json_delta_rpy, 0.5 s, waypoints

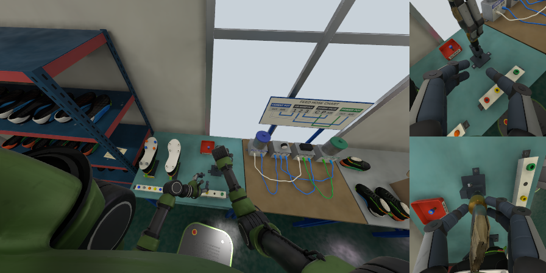R 547 53 178, 0 0 -100, -99 -15 1, 28, tips 0 -24 146, 12 21 147, -12 21 147. L 393 104 211, 77 -27 -57, -52 -79 -32, 29, tips 0 24 146, 12 -22 146, -12 -22 146. Base. Camera 104 21 1023, 59 17 -79, 27 -96 0

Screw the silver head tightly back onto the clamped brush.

{"right": {"position": {"x": 0.1, "y": -0.1, "z": -0.4}, "rotation": {"roll": 0.2, "pitch": -0.3, "yaw": -68.1}, "grip": 0.09, "thumb": {"thumb_x": 0.0, "thumb_y": 15.8, "thumb_z": -4.6}, "index": {"index_x": 0.0, "index_y": -11.5, "index_z": -3.0}, "middle": {"middle_x": 0.0, "middle_y": -8.0, "middle_z": -2.6}}, "left": {"position": {"x": 0.2, "y": 0.4, "z": -0.1}, "rotation": {"roll": 0.1, "pitch": 0.3, "yaw": 0.5}, "thumb": {"thumb_x": 0.0, "thumb_y": 0.1, "thumb_z": 0.0}, "index": {"index_x": 0.0, "index_y": -0.7, "index_z": -0.1}, "middle": {"middle_x": 0.0, "middle_y": 0.2, "middle_z": 0.0}}, "base": {"forward": -0.6, "left": 0.3, "turn_left": 0.0}}
